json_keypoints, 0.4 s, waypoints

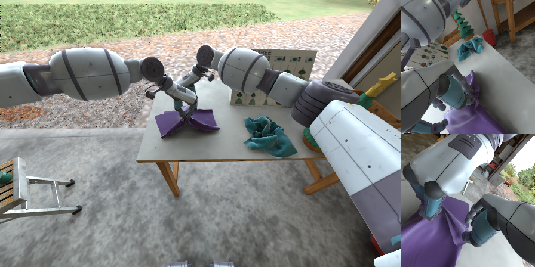R 814 83 78, 0 3 -100, -10 99 3, 25, tips 22 35 153, 30 81 154, 6 81 154. L 701 62 93, 1 -1 -100, -10 100 -1, 0, tips 21 -42 154, 30 -60 154, 7 -57 153. Base. Head 0 52. Camera 218 0 563, 62 0 -78, 0 -100 0
{"right": {"points": [813.7, 79.7, 198.4, 816.3, 60.3, 77.8, 811.7, 105.3, 79.0], "thumb": [21.5, 35.4, 152.9], "index": [29.7, 80.9, 154.2], "middle": [5.9, 81.2, 154.4]}, "left": {"points": [699.9, 62.8, 212.8, 699.6, 72.0, 92.7, 701.6, 52.1, 92.9], "thumb": [21.4, -41.7, 153.9], "index": [30.5, -59.5, 153.9], "middle": [7.3, -56.8, 152.7]}, "base": [0.0, 0.0, 0.000], "head": [-0.001, 0.901]}

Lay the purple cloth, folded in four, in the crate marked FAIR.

{"right": {"points": [813.7, 79.2, 189.5, 817.2, 50.4, 68.7, 810.7, 114.3, 70.4], "thumb": [21.5, 25.4, 152.9], "index": [29.7, 89.9, 154.2], "middle": [5.9, 90.2, 154.4]}, "left": {"points": [699.9, 63.0, 212.9, 699.5, 72.1, 92.8, 701.5, 51.8, 93.0], "thumb": [25.4, -80.3, 137.0], "index": [27.7, -37.2, 143.1], "middle": [7.0, -48.7, 148.1]}, "base": [-0.1, 0.0, 0.000]}
